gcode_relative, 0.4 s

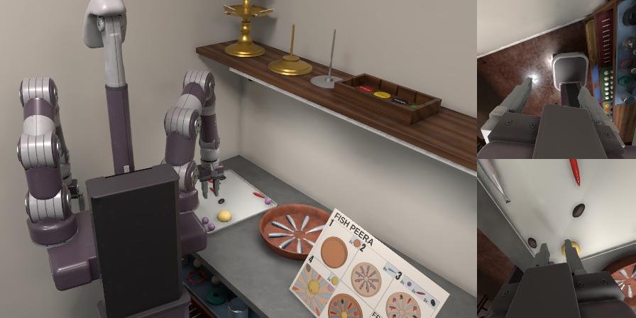R 280 -395 89, -1 -1 -100, -6 -100 1, 33. L 293 128 136, -1 0 -100, -26 -97 0, 94. Base. Camera -1173 246 1118, 78 -40 -48, -45 -89 3

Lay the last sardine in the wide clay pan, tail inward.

T1 G91 G1 X97.2 Y53.1 Z-2.8 A0.1 B-0.1 C6.4 S33.3
T2 G91 G1 X0.3 Y0.2 Z-0.1
